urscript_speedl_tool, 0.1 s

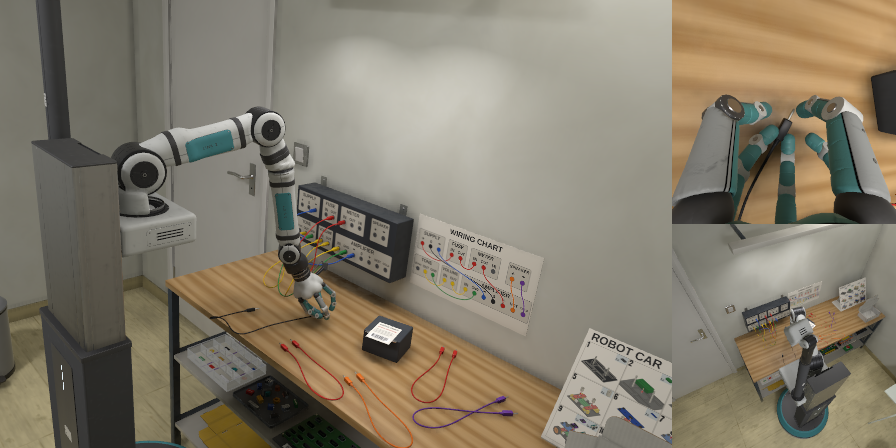R 26 892 1601, 45 89 10, -6 14 -99, 41, tips 0 -37 147, 35 -11 147, 22 30 147, -2 13 147, -11 -9 147. Base. Camera 1688, 3 34 94, 100 -9 0

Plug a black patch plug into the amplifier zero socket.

speedl(in_tool([-0.018, 0.007, 0.040, 0.00, 0.00, 0.00]), a=5)
rq_move(213)
set_thumb([0.000, 0.000, 0.000])
set_index([0.000, 0.000, 0.000])
set_middle([0.000, 0.000, 0.000])
set_ring([0.000, 0.000, 0.000])
set_little([0.000, 0.000, 0.000])
set_base([0.000, 0.000, 0.00])
